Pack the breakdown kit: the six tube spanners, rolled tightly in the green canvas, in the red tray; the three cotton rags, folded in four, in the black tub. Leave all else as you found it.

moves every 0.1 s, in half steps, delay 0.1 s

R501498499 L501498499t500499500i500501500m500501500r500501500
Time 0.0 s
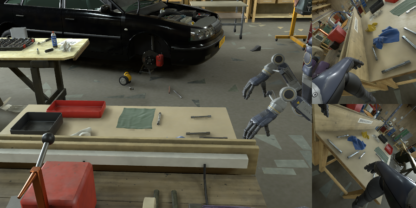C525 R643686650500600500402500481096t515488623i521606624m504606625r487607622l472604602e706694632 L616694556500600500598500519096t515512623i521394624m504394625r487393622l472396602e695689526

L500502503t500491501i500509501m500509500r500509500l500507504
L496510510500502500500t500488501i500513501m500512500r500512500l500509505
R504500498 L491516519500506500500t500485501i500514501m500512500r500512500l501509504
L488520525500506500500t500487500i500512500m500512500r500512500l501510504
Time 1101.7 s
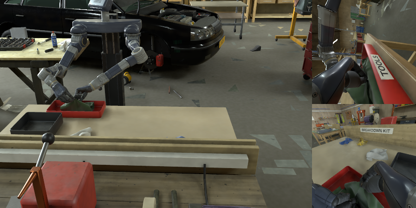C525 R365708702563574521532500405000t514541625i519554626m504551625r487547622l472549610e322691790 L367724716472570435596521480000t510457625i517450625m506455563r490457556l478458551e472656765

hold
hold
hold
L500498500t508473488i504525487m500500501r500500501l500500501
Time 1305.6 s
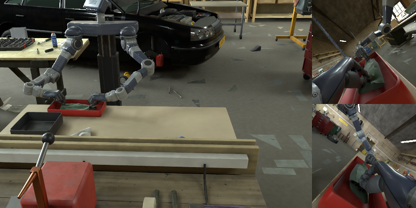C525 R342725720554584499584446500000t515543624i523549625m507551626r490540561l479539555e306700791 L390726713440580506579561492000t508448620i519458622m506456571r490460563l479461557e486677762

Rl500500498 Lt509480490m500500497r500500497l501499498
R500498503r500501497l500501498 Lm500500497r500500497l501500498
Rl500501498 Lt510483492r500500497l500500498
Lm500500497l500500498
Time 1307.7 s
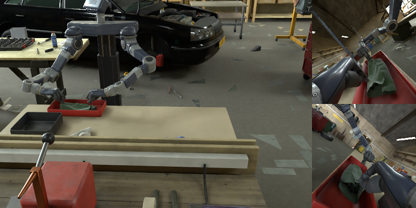C525 R342719714554584496584446492000t515543624i523549625m507551626r490543556l478542551e305699789 L390718709443582501582557499000t508445619i519462620m506452567r490457556l478458551e489670761

R501490496500502500500 L500484500t507500502i500499500l500499498
R501490496 L500486500t506512506i499488504m500502499r500501500l500500501
R500490497500502500500 L500488500i499488503m500504502r500503505l501502505
R500492500 L500490500t506504502i500493502m500504503r500503506
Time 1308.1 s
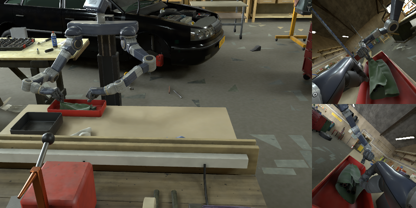C525 R342717713554584495583445491000t515543624i523549625m507551626r490543556l478542551e305698788 L390715708443582500582557499000t508451623i519458622m506453566r490457556l478458551e489668760

R500494500e493492499 L501492501t506505502i500492503m500503503r500501505l501501504
Lt505504502i500493503m500502503r500500503l501501503
Lt505502501i501495502m500501502l500501501
Lm500500501r499500500
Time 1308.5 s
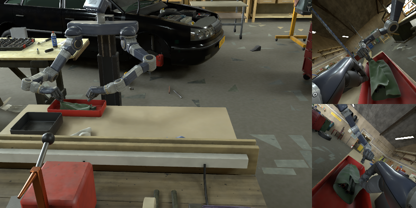C525 R342716712554584495583446491000t515543624i523549625m507551626r490543556l478542551e304697788 L390714708443582500582557499000t508452623i519457621m506456568r490459562l479460556e489668760

Lm500500501
Lt504502501r500500499
Lt503503501i501495502m500501500l501499499
Lt502503501
Lt500509503i501488505m500501504
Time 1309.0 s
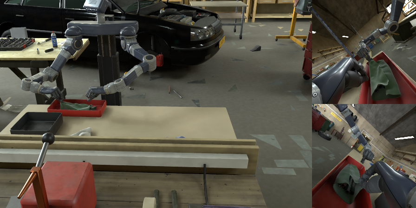C525 R342716712554584495583445491000t515543624i523549625m507551626r490543556l478542551e304697788 L390714708443582500582557499000t509451622i520457621m506456568r490459561l479460555e489668760

Lt500524505i501470508m499499523r500500501
Lt501541503i505451505m498480547r500500502l500500501
Lt501549498i505458500m499448549r500501503l500501502
Lt504537496i504473497m501439531r500501503l500502503
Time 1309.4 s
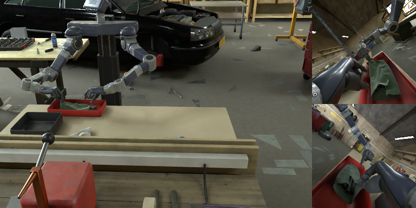C525 R342716712554584495583445491000t515543624i523549625m507551626r490543556l478542551e304697788 L390714708443582500582557499052t509491627i525410628m504437616r490459563l479460556e489668760

Lt504522495i501484496m502458509r500500502l500501503
Lt503509498m501482500r500500502
Li499494498
Lt501501500
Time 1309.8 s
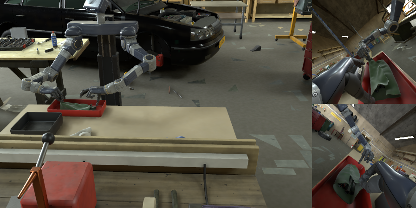C525 R342716712554584495583445491000t515543624i523549625m507551626r490543556l478542551e304697788 L390714708443582500582557499096t513513623i525393624m506394625r490460566l478461559e489668760

Li499500500
Lt501494502i499507501m500507500
L504500501t501485502i499512501m500512500
L504502501t501489501i499514501m500512500
L504504504t501490500i500512500m500512500
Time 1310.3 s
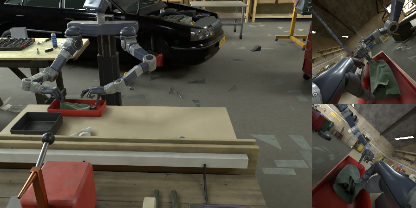C525 R342716712554584495583445491000t515543624i523549625m507551626r490543556l478542551e304697788 L390714708443582500582557499080t515500625i524406625m506405625r490460566l478461559e489668760

L503504506t500492499i500512500m500512500
L502506507499502501500t500489500i500511500m500512500
L500506508t500488500i500512500m500512500
L499506510500502500500t500489500i500512500m500512500
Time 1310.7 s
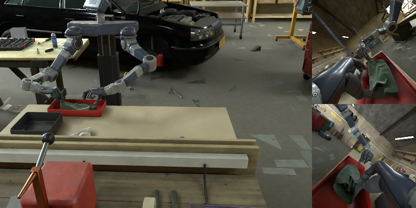C525 R342716712554584495583445491000t515543624i523549625m507551626r490543556l478542551e304697788 L390716709443582500582557499053t515489625i524421626m506420625r490460566l478461559e490670761

L499508510t500490500i500507500m500511500
L499508510500504500500t500490500i500506500m500505500
L499508510t500499500i500502500
L498508511500502500500t501492498i499507499m500506498r500500499l501500499
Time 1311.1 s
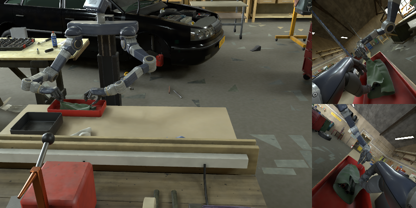C525 R342716712554584495583445491000t515543624i523549625m507551626r490543556l478542551e304697788 L390718710443582502582557497033t515478625i524430626m506429625r490460566l478461559e489671761

L496510513500502500500t500500499i500501500m500501500r500500501l501500500
L498508511499502499500t500490498i500505499m500504499r500500499l500500499
L496508510499502499500t499502501i500498500m500498501r500500501l500500501
L496508510500502500500t500499500i500501500m500501500r499500500
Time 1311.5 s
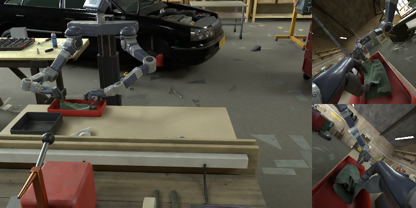C525 R342716712554584495583445491000t515543624i523549625m507551626r490543556l478542551e304697788 L389720713443582502582557496024t515472623i524434625m506433625r490460566l479461559e489671761

L498510511500504500500t500503501i500497500m500498500r500500501
L499508510i500498500m500499500
L499508510500502500500
L499508510
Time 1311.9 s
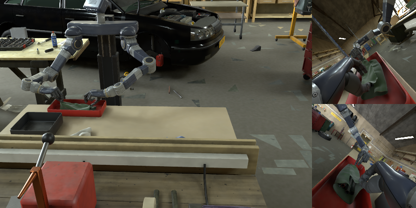C525 R342716712554584495583445491000t515543624i523549625m507551626r490543556l478542551e304697788 L389722714443582504582557494029t515475624i524431625m506431625r490460566l479461560e489673762

L499508510500502500500
L500508508
L502506507500502500500
L503506506
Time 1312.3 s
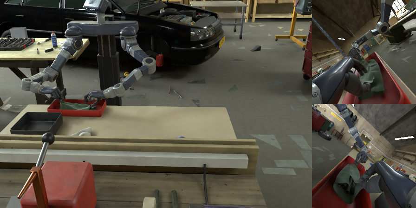C525 R342716712554584495583445491000t515543624i523549625m507551626r490543556l478542551e304697788 L388724716443582504582557493029t515476624i524431625m506431625r490460566l479461560e488674762

L502504504
L502502504
L499500504500502500500
L493500505
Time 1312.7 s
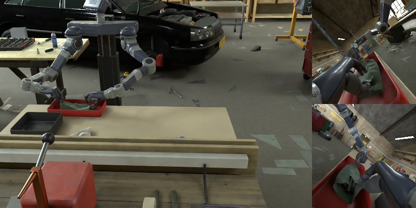C525 R342716712554584495583445491000t515543624i523549625m507551626r490543556l478542551e304697788 L389725716444582505582557492029t515476624i524431625m506431625r490460566l479461560e488674762

L490500502499500499500
L490500502
L490498505
L493498505
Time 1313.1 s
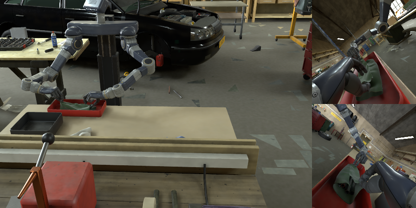C525 R342716712554584495583445491000t515543624i523549625m507551626r490543556l478542551e304697788 L386725717444583505582556492029t515476624i524431625m506431625r490460566l479461560e487674761

L496498502
hold
hold
hold
L503498503501500499500t500495500i500504500m500504500
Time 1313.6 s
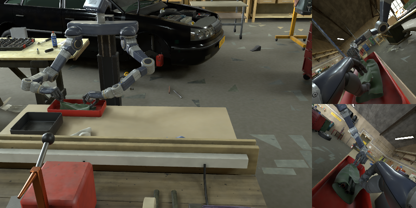C525 R342716712554584495583445491000t515543624i523549625m507551626r490543556l478542551e304697788 L386725717444583505582556492029t515476624i524431625m506431625r490460566l479461560e487674761

L504496504
L504496504m500504500
L504496501t500496500i500504500m500504500
L504496501m500504500
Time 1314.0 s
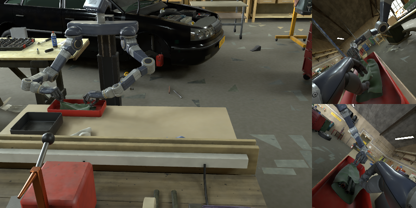C525 R342716712554584495583445491000t515543624i523549625m507551626r490543556l478542551e304697788 L386725717445583505583556492019t515470624i524435625m506436625r490460566l479461560e487674761

L504494501t500497500i500504500m500504500
Lt500496500i500504500m500504500
L504496501i500504500m500504500
L504498501t500496500i500504500m500505500
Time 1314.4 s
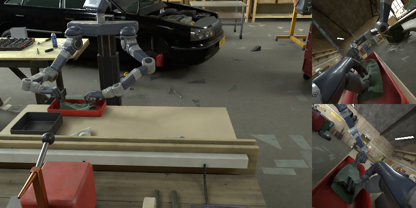C525 R342716712554584495583445491000t515543624i523549625m507551626r490543556l478542551e304697788 L387724717445583505583556492010t515466624i524440625m506441625r490460566l479461560e488673761

L506500503t500496500i500504500m500505500
L506502503t500496500i500504500m500505500
L504502501t500496500i500504500m500505500
Lt500496500i500505500m500505500
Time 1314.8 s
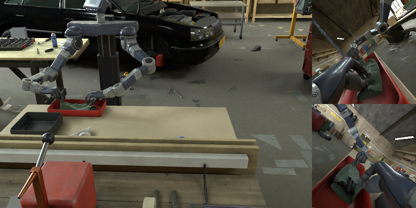C525 R342716712554584495583445491000t515543624i523549625m507551626r490543556l478542551e304697788 L388724717445583505583556492000t515461624i524445625m506447625r490460566l479461560e488673761

L501500501t500496500i500505500m500505500
Lt500494500i500505500m500505500
Lt500493499i500506499
Lt500494499i499503499m500503498
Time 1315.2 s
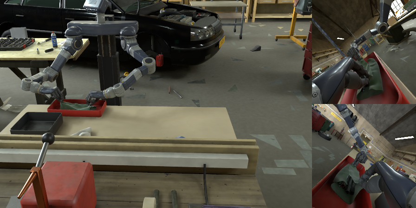C525 R342716712554584495583445491000t515543624i523549625m507551626r490543556l478542551e304697788 L388725717445583505583556492000t515461626i525449626m506450627r490460566l479461560e488673761

Lt501485494i497507497m499508495r500500498l500500499
Lt502474489i496511495m498514492r500500497l500500497
Lt504467484i496514493m498517490r500500497l501500497
Lr500500497l501499497
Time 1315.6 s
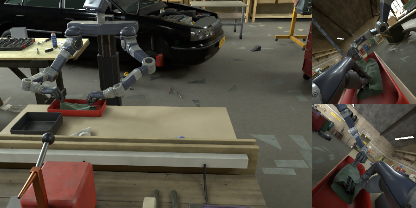C525 R342716712554584495583445491000t515543624i523549625m507551626r490543556l478542551e304697788 L388725717445583505583556492000t513460625i522454624m507452626r490460564l479461557e488673761

Lt505468485m497515491r500500497l501499497
Lr500500497
Lr500500497l500500498
Lr500500497l500500498
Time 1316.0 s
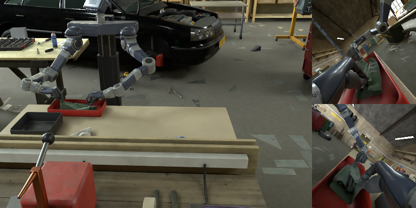C525 R342716712554584495583445491000t515543624i523549625m507551626r490543556l478542551e304697788 L388725716445583505583556492000t510460625i520456623m506451626r490460560l479460554e488673761

Ll500500498
L501496501r500499498l500499498
L501494499501500501500
L501490496500498503500r499499499
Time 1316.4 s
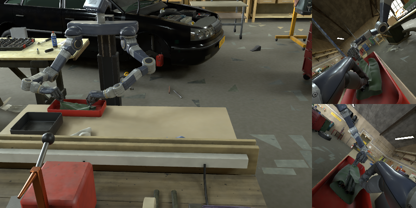C525 R342716712554584495583445491000t515543624i523549625m507551626r490543556l478542551e304697788 L388724716444583505583556493000t510460625i520456623m506451626r491459558l479459552e488673761

R501498501499502501500 L503486494r499499499l500499499
L504484493500498503500
L502484491r500499499
L502486491501496501500r500498499
